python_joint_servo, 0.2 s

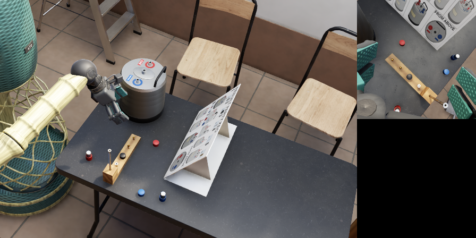R joints 82 56 106 131 67 77 50, 666 -136 313, 51 24 -83, 43 -90 0, 112. Torso joints 646. Camera 1081 -1120 1535, -13 64 -76, 94 31 10
arm.servo_j([1.437, 0.984, 1.844, 2.288, 1.169, 1.349, 0.869])
arm.gripper.move(0.112)
torso.move(0.646)

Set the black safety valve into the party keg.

arm.servo_j([1.418, 0.991, 1.820, 2.272, 1.182, 1.316, 0.816])
